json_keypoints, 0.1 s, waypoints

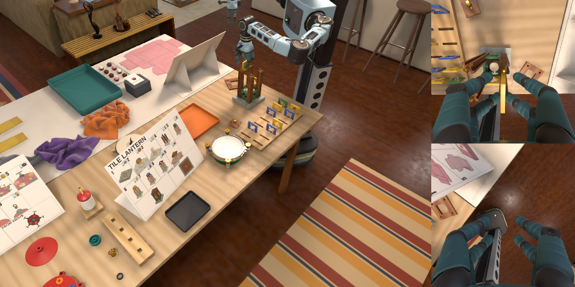R 379 -320 275, 1 0 -100, -31 -95 -1, 36, tips 19 -26 131, 19 26 131, -19 26 131, -19 -25 131. L 451 155 251, 0 0 -100, 49 -87 0, 31, tips 19 24 131, 19 -24 131, -19 -9 127, -19 9 127. Base. Camera 979 1539 1157, -17 -67 -72, -97 26 -1
{"right": {"points": [378.1, -320.5, 394.7, 387.4, -293.3, 274.9, 370.3, -346.7, 274.6], "thumb": [18.6, -26.0, 131.2], "index": [18.6, 26.2, 131.3], "middle": [-18.6, 25.9, 131.1], "ring": [-18.6, -25.5, 130.8]}, "left": {"points": [451.5, 154.2, 371.1, 464.0, 132.3, 251.0, 438.9, 177.0, 251.2], "thumb": [18.6, 23.5, 131.4], "index": [18.6, -24.0, 131.0], "middle": [-18.6, -9.4, 127.2], "ring": [-18.6, 9.2, 127.2]}, "base": [0.0, 0.0, 0.000]}

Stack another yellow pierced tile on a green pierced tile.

{"right": {"points": [379.1, -319.8, 394.6, 388.0, -292.8, 274.7, 370.8, -346.3, 274.6], "thumb": [18.6, -26.3, 130.4], "index": [18.6, 25.5, 130.2], "middle": [-18.6, 25.2, 130.9], "ring": [-18.6, -25.7, 130.8]}, "left": {"points": [451.7, 153.9, 342.0, 464.1, 131.9, 221.9, 439.5, 176.6, 222.0], "thumb": [18.6, 24.0, 131.3], "index": [18.6, -24.0, 130.9], "middle": [-18.6, 5.7, 119.2], "ring": [-18.6, -5.7, 118.9]}, "base": [0.4, -0.6, 0.000]}
